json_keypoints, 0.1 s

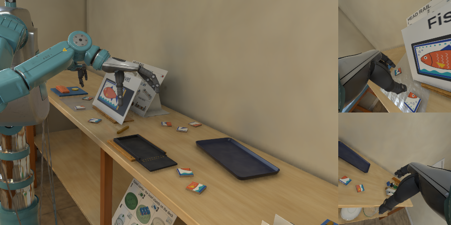R 411 -479 333, 36 -22 -91, 89 -21 40, 96, tips 15 -12 123, 21 106 124, 4 106 125. L 340 490 169, 27 21 -94, -35 -89 -30, 43, tips 15 -7 125, 15 -86 126, 7 -44 74. Base. Camera 171 -1379 572, 34 89 -29, 94 -34 7
{"right": {"points": [368.0, -452.5, 441.8, 359.4, -467.2, 309.7, 462.7, -491.6, 356.5], "thumb": [15.1, -12.0, 123.1], "index": [21.2, 105.7, 124.2], "middle": [4.1, 106.3, 125.3]}, "left": {"points": [307.6, 465.5, 281.5, 328.9, 462.4, 159.3, 350.9, 518.5, 178.0], "thumb": [15.4, -6.6, 124.9], "index": [15.2, -85.5, 125.9], "middle": [6.6, -43.9, 73.6]}, "base": [0.0, 0.0, 0.000]}

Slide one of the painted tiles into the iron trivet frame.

{"right": {"points": [368.1, -452.6, 441.8, 359.5, -467.2, 309.6, 462.7, -491.6, 356.5], "thumb": [15.0, -12.0, 123.1], "index": [21.2, 105.6, 124.3]}, "left": {"points": [301.1, 474.5, 245.5, 318.8, 459.5, 122.9, 329.4, 526.0, 135.5], "thumb": [15.4, -2.6, 123.9], "index": [15.2, -91.5, 124.9], "middle": [6.6, -43.9, 74.6]}}
